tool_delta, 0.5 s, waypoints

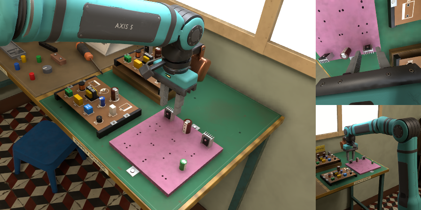R 71 515 628, 0 100 0, -71 0 71, 39. Camera 561, 4 63 77, 100 -7 0

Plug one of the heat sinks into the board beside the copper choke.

R500500516500500502499
